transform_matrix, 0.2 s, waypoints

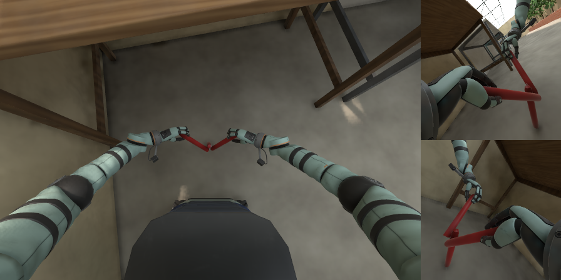R 504 -92 285, 8 53 -85, 52 70 48, 16, tips 12 24 104, 18 51 105, 3 54 105. L 515 113 277, 6 -55 -84, -51 70 -50, 17, tips 13 -23 104, 17 -53 106, 3 -52 105. Base. Head 0 46. Camera 325 0 1015, 23 0 -97, 0 -100 0
right matrix: -0.848 0.524 0.079 0.504 0.481 0.701 0.527 -0.092 0.221 0.485 -0.846 0.285; gripper: 0.016; thumb: 0.012 0.024 0.104; index: 0.018 0.051 0.105; middle: 0.003 0.054 0.105
left matrix: -0.859 -0.508 0.063 0.515 -0.456 0.703 -0.546 0.113 0.233 -0.498 -0.835 0.277; gripper: 0.017; thumb: 0.013 -0.023 0.104; index: 0.017 -0.053 0.106; middle: 0.003 -0.052 0.105
base: 0.000 0.000 0.000
head: 0.001 0.799

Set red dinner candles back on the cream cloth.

right matrix: -0.847 0.528 0.056 0.512 0.475 0.707 0.524 -0.092 0.237 0.470 -0.850 0.286; gripper: 0.000; thumb: 0.012 0.036 0.101; index: 0.017 0.047 0.103; middle: 0.004 0.046 0.101
left matrix: -0.855 -0.518 0.036 0.523 -0.453 0.709 -0.541 0.114 0.254 -0.479 -0.840 0.278; gripper: 0.002; thumb: 0.014 -0.037 0.100; index: 0.017 -0.042 0.102; middle: 0.003 -0.047 0.103
